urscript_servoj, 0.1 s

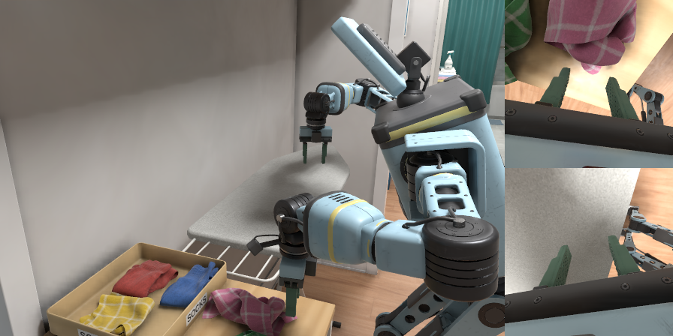R joints 136 59 -102 128 -78 88 -38, 391 -251 1011, 0 0 -100, -97 -26 0, 55. L joints 105 96 -89 132 85 -83 41, 320 431 911, 1 0 -100, 9 -100 0, 53. Torso joints 423. Base. Camera 179 1155 1466, 29 -90 -33, -95 -30 -1
servoj([2.3670, 1.0338, -1.7728, 2.2266, -1.3589, 1.5445, -0.6615]) # right
rq_move(128) # right
servoj([1.8340, 1.6757, -1.5448, 2.3031, 1.4781, -1.4435, 0.7212]) # left
rq_move(132) # left
set_torso([0.423])
set_base([0.000, 0.000, 0.0000])

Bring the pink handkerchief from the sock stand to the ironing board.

servoj([1.8187, 1.6716, -1.5564, 2.2994, 1.4608, -1.4227, 0.7669]) # left
set_base([0.000, 0.000, -0.0001])
